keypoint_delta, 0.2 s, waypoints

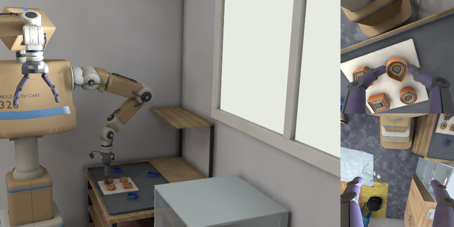R -487 268 1426, 0 100 0, 90 0 43, 126, tips 0 -74 146, 0 74 147. L -304 745 1856, 0 100 0, -7 0 100, 38, tips 0 27 146, 0 -27 146. Base. Camera 781, 0 21 98, 100 -1 0

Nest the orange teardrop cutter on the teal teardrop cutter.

R500500500501500499501500499 L500506500502500486500500514t500492498i500513497 B500500499
